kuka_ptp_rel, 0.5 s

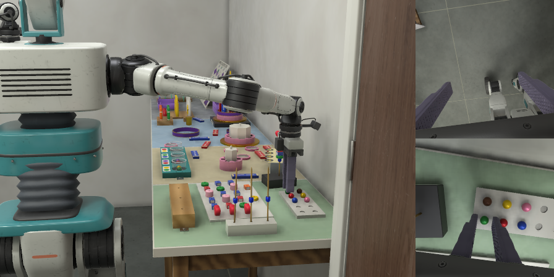R joints 100 125 -111 84 -95 77 -129, 103 -706 34, 0 0 -100, -100 1 0, 28. L joints 120 42 -95 105 -65 98 -115, 406 172 312, 0 0 -100, 0 -100 0, 128. Torso joints 374. Base. Camera -1308 -262 556, 96 -13 -24, -13 -99 0

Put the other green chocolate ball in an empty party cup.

R: PTP_REL {A1 1.68, A2 -0.03, A3 -1.55, A4 -0.48, A5 -0.85, A6 -0.24, A7 -0.07}
R: GRIP(13.8)
